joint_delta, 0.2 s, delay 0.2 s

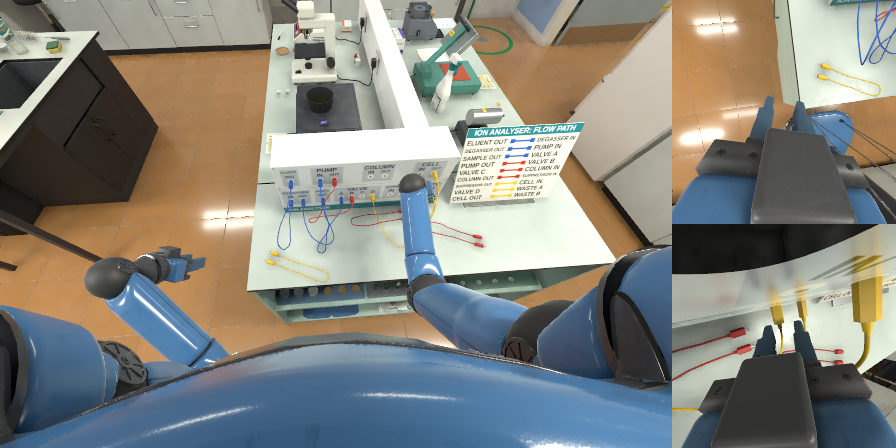R joints 6 18 79 -27 -71 -7, 625 -368 908, 37 -47 -80, -3 -87 49, 28. L joints 42 -8 135 27 -108 -47, 383 360 1026, 48 -15 -87, -30 -95 0, 30. Torso joints 760. Base. Camera 98 -6 1669, 50 -4 -87, -8 -100 0

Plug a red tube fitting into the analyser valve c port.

R468506494471424816500 B500500500
